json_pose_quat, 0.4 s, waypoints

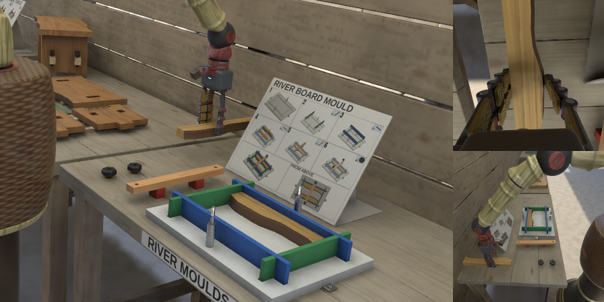R 752 1 929, 0 0 -100, -6 -100 -1, 53. Base. Camera -473 -1311 1464, 67 67 -32, 73 -67 10
{"arm": {"position": [0.752, 0.001, 0.929], "rotation": [0.002, -1.000, 0.029, -0.002], "gripper": 0.053}, "base": [0.000, 0.000, 0.000]}

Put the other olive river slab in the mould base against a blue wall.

{"arm": {"position": [0.687, -0.048, 0.960], "rotation": [-0.001, -0.998, -0.058, 0.000], "gripper": 0.040}}
